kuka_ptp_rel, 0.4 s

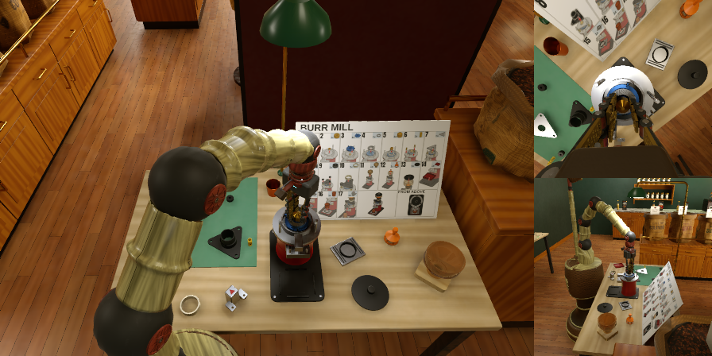R joints 62 7 27 91 0 54 7, 291 -492 211, 0 -1 -100, -93 -36 0, 25. Torso joints 144. Base. Camera -230 -119 1084, 59 -31 -75, -47 -88 -1

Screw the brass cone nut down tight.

PTP_REL {A1 0.17, A2 0.21, A3 -0.06, A4 -0.17, A5 0.55, A6 0.26, A7 46.00}
GRIP(10.3)
